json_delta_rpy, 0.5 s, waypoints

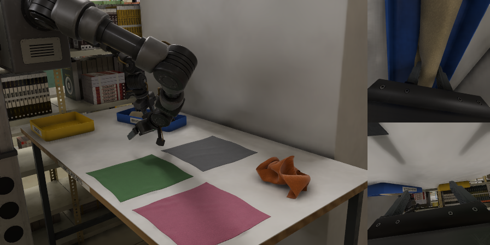R 405 -111 60, 1 84 -55, -100 -4 -8, 101. L 611 145 27, 37 8 -93, 89 26 37, 35. Base. Camera -282 -1322 514, 57 77 -29, 80 -60 -4

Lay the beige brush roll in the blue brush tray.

{"right": {"position": {"x": 0.2, "y": 0.3, "z": -0.2}}, "left": {"position": {"x": -3.5, "y": -1.0, "z": -0.8}, "rotation": {"roll": -0.6, "pitch": 3.1, "yaw": 0.0}, "grip": 0.44}}
